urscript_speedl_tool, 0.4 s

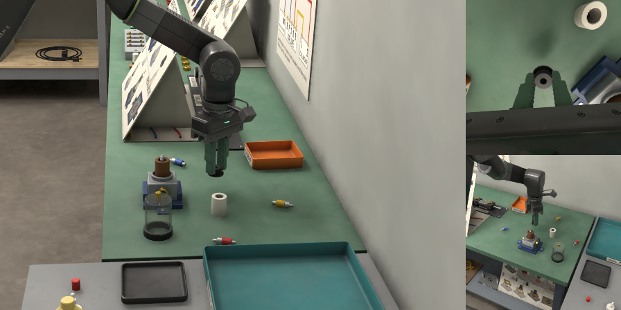R -6 692 1485, 0 100 0, -67 0 -74, 23. Base. Camera 752, 2 41 91, 100 -4 0

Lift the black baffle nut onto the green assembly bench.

speedl(in_tool([0.002, -0.003, 0.087, -0.01, -0.01, 0.39]), a=5)
rq_move(255)
set_base([0.000, 0.000, 0.000])
